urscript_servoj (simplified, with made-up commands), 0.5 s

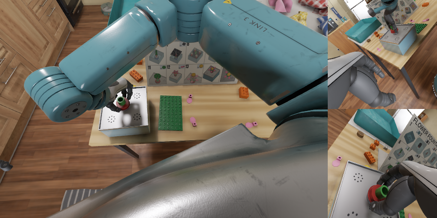R joints 103 -4 -100 105 75 -113 155, 402 11 117, 0 1 -100, 67 -74 -1, 38, tips 15 19 125, 24 72 126, 7 72 125. L joints 54 120 -59 140 126 -38 -31, 291 324 162, -14 -13 -98, -76 65 2, 28, tips 15 -17 124, 15 -77 126, 7 -43 74. Torso joints 254. Base. Camera 147 -26 489, 42 -19 -89, -41 -91 0
right: servoj([1.7899, -0.0681, -1.7377, 1.8271, 1.3070, -1.9788, 2.6971])
right: rq_move(153)
right: set_thumb([0.015, 0.019, 0.125])
right: set_index([0.024, 0.072, 0.126])
right: set_middle([0.007, 0.072, 0.125])
left: servoj([0.9432, 2.0930, -1.0225, 2.4479, 2.2007, -0.6604, -0.5385])
left: rq_move(181)
left: set_thumb([0.015, -0.017, 0.124])
left: set_index([0.015, -0.077, 0.126])
left: set_middle([0.007, -0.043, 0.074])
set_torso([0.254])
set_base([0.000, 0.000, 0.0000])

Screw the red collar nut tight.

right: servoj([1.8516, 0.1987, -1.8060, 2.1859, 0.9320, -1.5640, 1.9652])
right: rq_move(129)
right: set_thumb([0.015, 0.015, 0.125])
right: set_index([0.024, 0.077, 0.126])
right: set_middle([0.007, 0.078, 0.125])
left: servoj([0.9412, 2.0915, -1.0222, 2.4477, 2.1984, -0.6591, -0.5369])
left: set_thumb([0.014, -0.016, 0.124])
left: set_middle([0.007, -0.043, 0.075])
